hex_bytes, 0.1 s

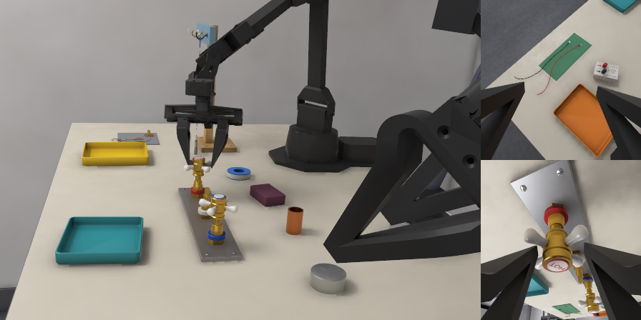R -59 293 935, -1 90 -44, 100 -2 -7, 42. L 75 97 223, -54 77 34, 59 6 80, 66. Camera 374, 2 29 96, 100 -6 0

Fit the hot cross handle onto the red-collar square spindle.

7B381273D8087F980B5DB800800800800800800000
